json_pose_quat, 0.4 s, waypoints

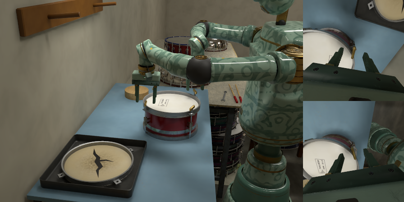R 358 -87 171, -1 1 -100, -96 -26 0, 60. L 564 103 172, 1 -2 -100, 100 2 1, 60. Base. Camera 394 1237 649, 12 -91 -39, -99 -14 2
{"right": {"position": [0.358, -0.087, 0.171], "rotation": [0.001, -0.795, 0.607, 0.004], "gripper": 0.060}, "left": {"position": [0.564, 0.103, 0.172], "rotation": [0.011, 0.700, 0.714, -0.003], "gripper": 0.060}, "base": [0.000, 0.000, 0.000]}

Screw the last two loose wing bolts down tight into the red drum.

{"right": {"position": [0.387, -0.120, 0.205], "rotation": [0.015, -0.865, 0.500, -0.042]}, "left": {"position": [0.559, 0.138, 0.204], "rotation": [0.031, 0.800, 0.598, 0.045]}}
